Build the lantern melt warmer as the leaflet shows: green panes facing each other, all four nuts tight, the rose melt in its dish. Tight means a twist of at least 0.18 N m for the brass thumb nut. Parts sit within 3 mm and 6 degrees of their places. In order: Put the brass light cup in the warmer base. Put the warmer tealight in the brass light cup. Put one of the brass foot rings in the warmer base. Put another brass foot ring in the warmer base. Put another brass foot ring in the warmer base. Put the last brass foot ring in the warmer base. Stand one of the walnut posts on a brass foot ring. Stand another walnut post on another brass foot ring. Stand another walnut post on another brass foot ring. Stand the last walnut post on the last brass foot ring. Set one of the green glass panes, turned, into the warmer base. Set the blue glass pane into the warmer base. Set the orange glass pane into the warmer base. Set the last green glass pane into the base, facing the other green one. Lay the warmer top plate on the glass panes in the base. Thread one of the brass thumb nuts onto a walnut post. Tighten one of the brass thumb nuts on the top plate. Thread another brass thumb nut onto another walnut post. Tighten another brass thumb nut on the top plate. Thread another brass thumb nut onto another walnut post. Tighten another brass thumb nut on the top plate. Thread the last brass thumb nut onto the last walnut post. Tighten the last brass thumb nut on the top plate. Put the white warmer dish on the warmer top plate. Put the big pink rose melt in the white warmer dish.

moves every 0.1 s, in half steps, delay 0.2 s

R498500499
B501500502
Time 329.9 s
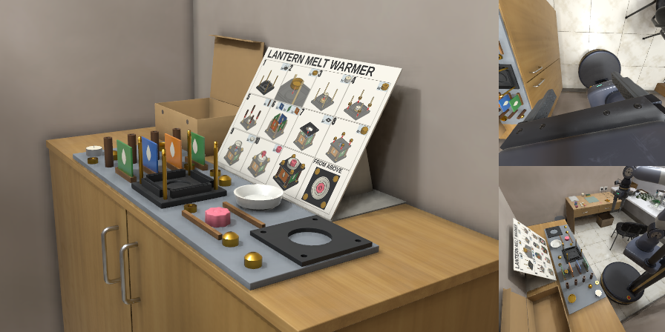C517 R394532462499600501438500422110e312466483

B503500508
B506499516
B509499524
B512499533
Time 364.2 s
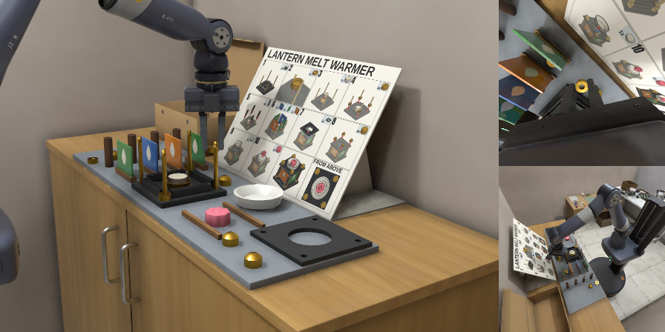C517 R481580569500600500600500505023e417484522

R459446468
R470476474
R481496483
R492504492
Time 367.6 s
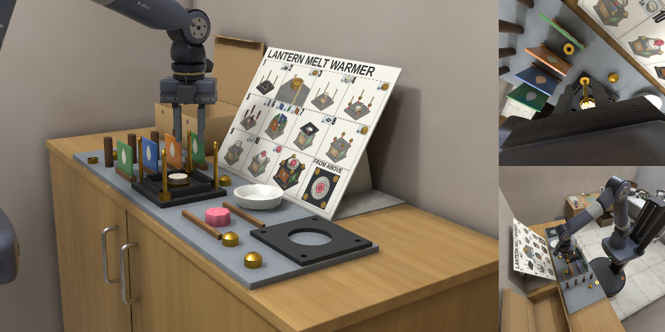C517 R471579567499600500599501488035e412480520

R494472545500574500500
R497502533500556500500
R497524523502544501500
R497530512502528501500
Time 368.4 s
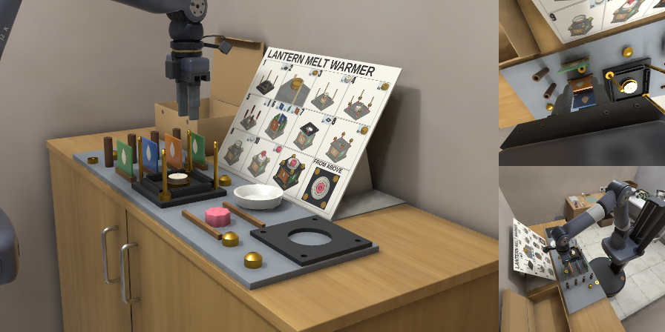C517 R469574582500600500555500416038e411483527

hold
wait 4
R499518497
R499540497
R499558497
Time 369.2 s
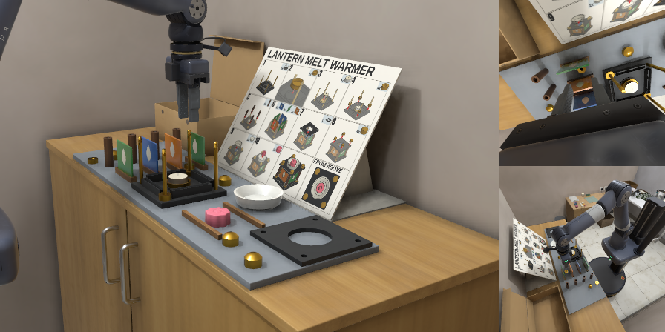C517 R469574582500600500554500416038e412483527

R499566497
R499570497
R498566499
R498554499
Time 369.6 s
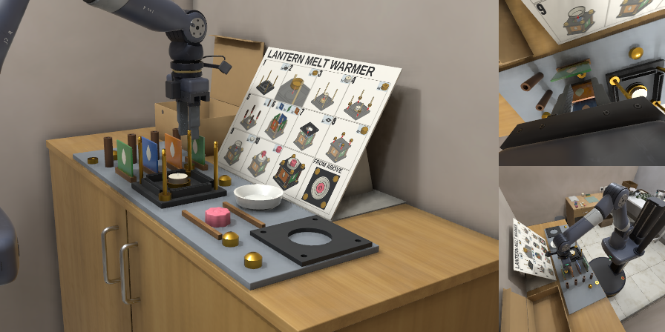C517 R468586581500600500554500416038e414486530

R498540499
R499528497
R499516497
hold
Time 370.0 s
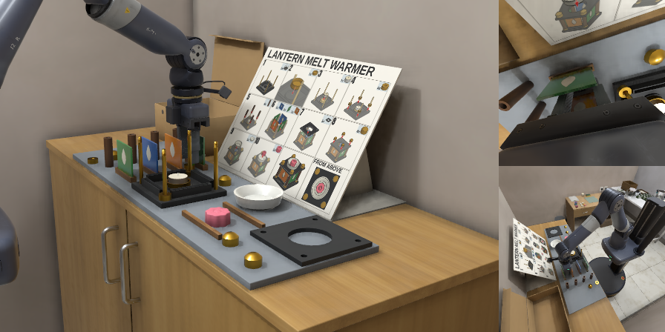C517 R468599582500600500554500416038e418491533

hold
R499498497502500501478
hold
hold
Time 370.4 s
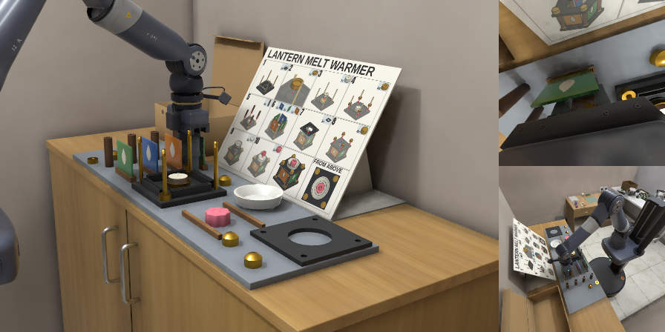C517 R468600582500600500554500416038e419491534

hold
hold
hold
hold
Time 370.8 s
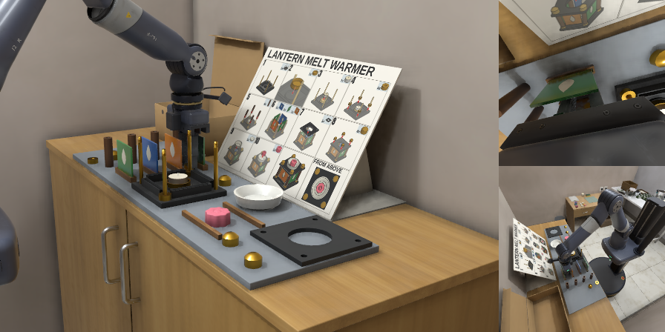C517 R468600581500600500554501416023e419491534

R501498498501500498490
hold
R499498497500500500500
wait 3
R499480497
R499454497
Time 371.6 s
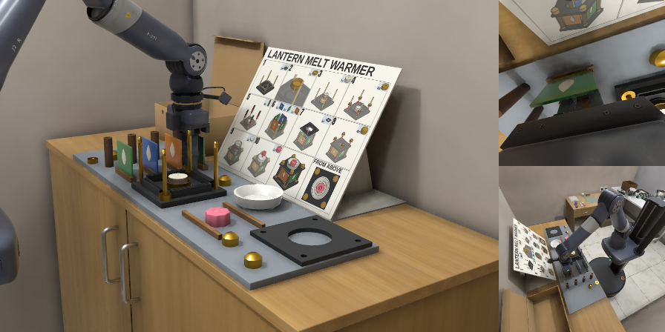C517 R468600581500600500554500416023e419491533

R499422497
R497400492
R484394471
R469400446
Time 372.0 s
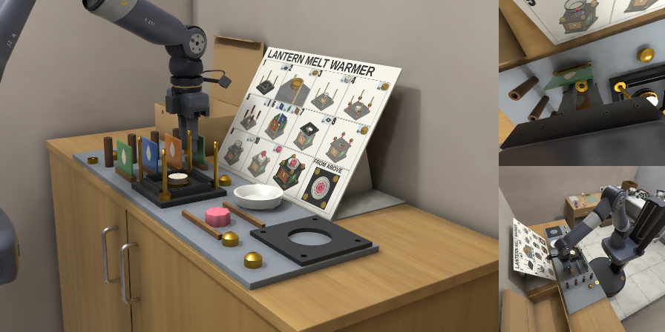C517 R468589581500600501554500416023e416488531

R455418420
R447436404
R443456398
R444470401497500503500
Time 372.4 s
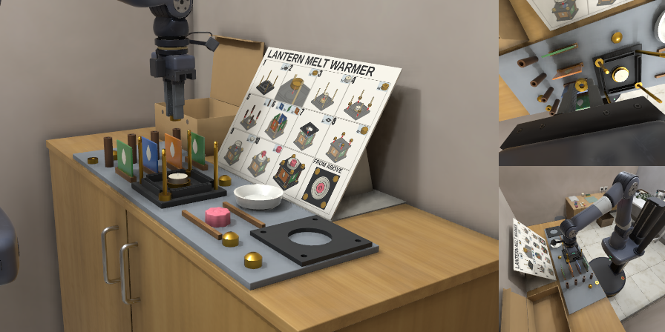C517 R461569569500600501554501416023e405476518

R454486418
R467496438
R479504463
R488506477
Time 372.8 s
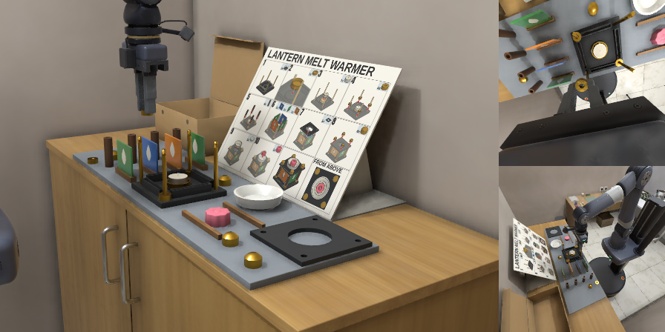C517 R450563549499600500555500416023e389468502

R496504490500500500500
hold
hold
hold
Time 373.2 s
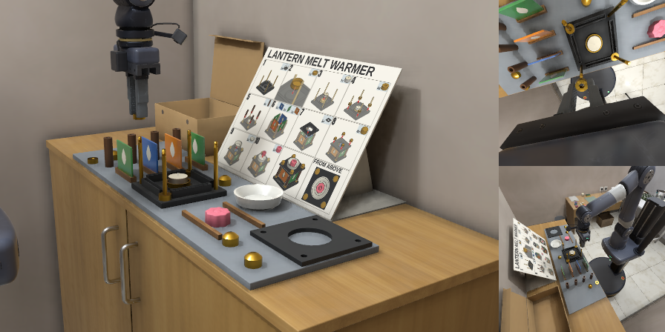C517 R448564546499600500554500416023e387468500

hold
R500502500
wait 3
R501518498
R501536498
R500538500
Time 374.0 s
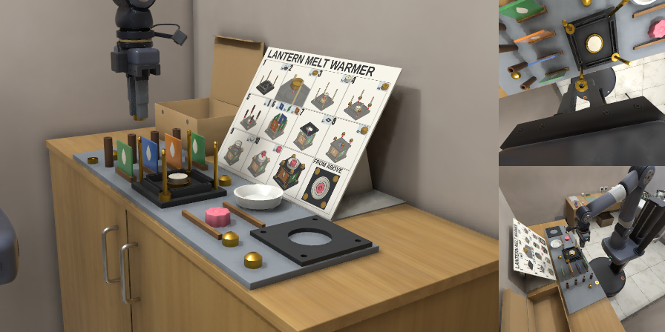C517 R448564546499600500554500416023e387468500

R498532499
R499528497
R501526498
R500542500502500501500
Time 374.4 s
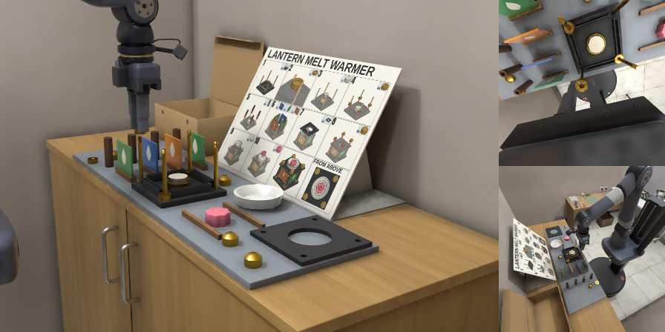C517 R448573546499600500554500416023e391469503

R500560500
R500566500
R500562500
R500548500
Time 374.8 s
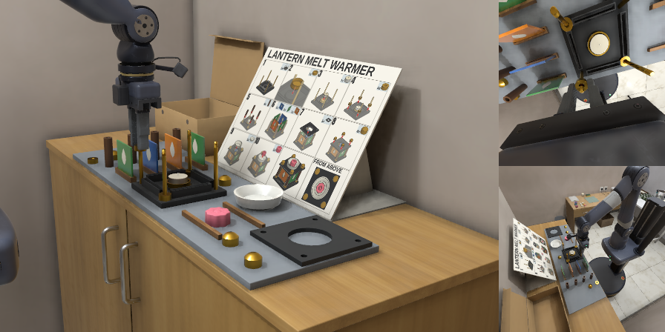C517 R448584546499600500554501416023e397471507

R500530500
R500516500
R500510500500500500515
R501506498500500500512
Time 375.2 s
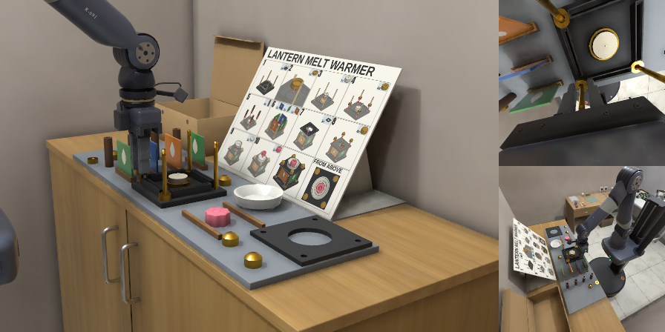C517 R448593546499600500554501416023e401473511

hold
hold
R500498500
hold
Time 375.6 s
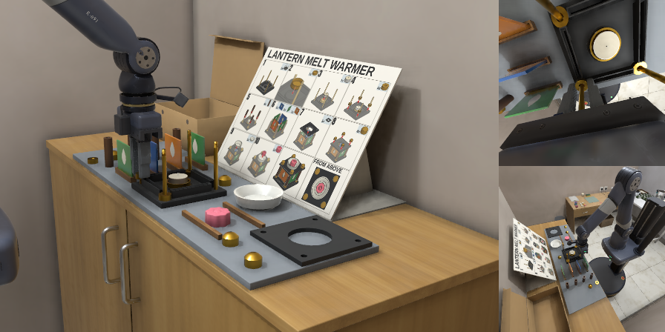C517 R448594546499600500554501416023e402473511

hold
hold
R499480497
R499454497
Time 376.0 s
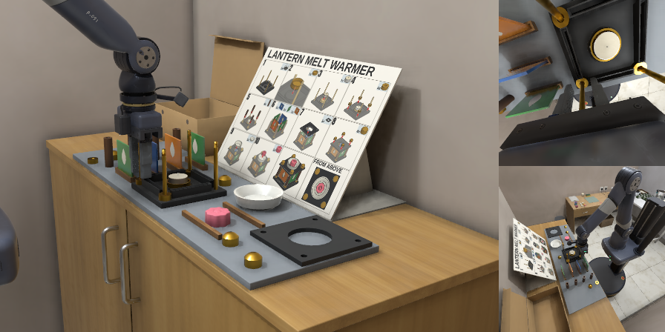C517 R448594546499600500554501416035e402473511

R499424497
R498406499
R494414500
R483436499
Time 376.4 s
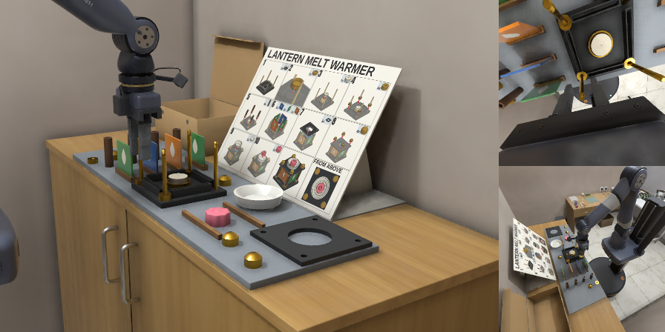C517 R448579546499600500554501416035e394470505

R448464504500502500500
R411484510500502500503
R389504521500502500500
R385518532500504500500
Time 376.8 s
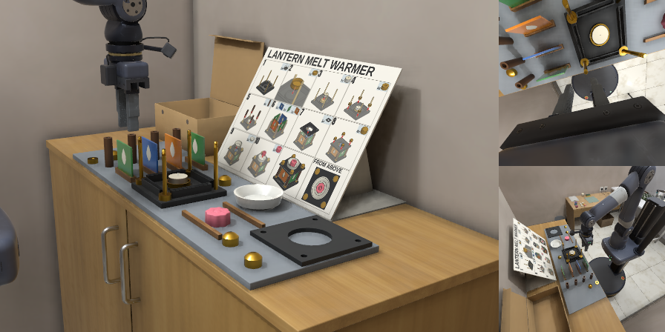C517 R440570547499600500554501416035e386468500

R393530553500506500500
R408540574502506501500
R438548595501506503500
R464550611
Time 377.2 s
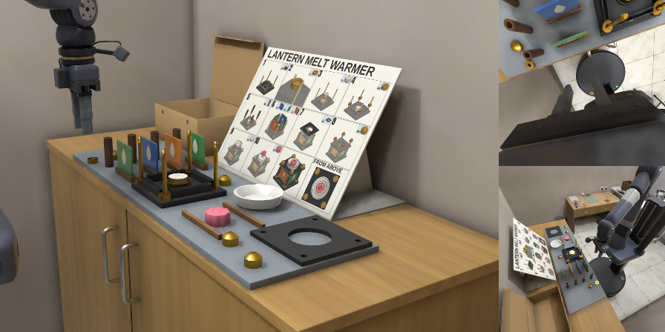C517 R414576559500600500551500414038e379467499

R490552617502504501500
R508550610502504501500
R515544587502504501500
R516536559
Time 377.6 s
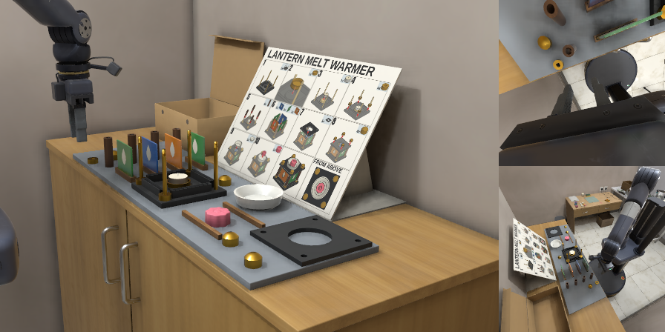C517 R411587582500600499548499412038e386473522

R509526534
R504518517
R502510505
hold
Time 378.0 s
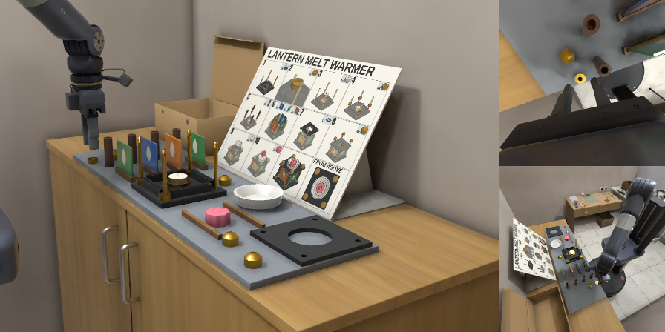C517 R413593592500600500547500412038e390478531

hold
R501498498
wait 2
R501512498
R499526497
